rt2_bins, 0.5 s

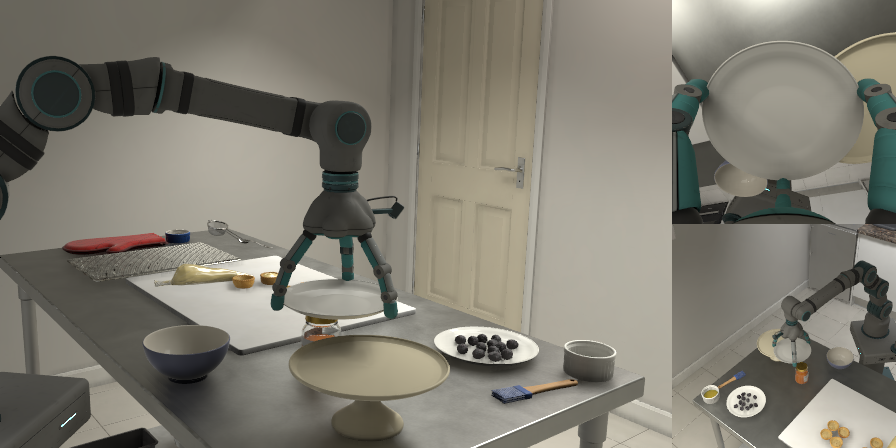R 573 271 161, 0 1 -100, -1 -100 -1, 184, tips 0 -107 178, 92 51 178, -92 51 178. Camera 735 -858 507, -14 97 -19, 99 15 1

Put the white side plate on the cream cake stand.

0 167 52 125 127 128 101 11 128 128 128 128 128 128 128 128 128
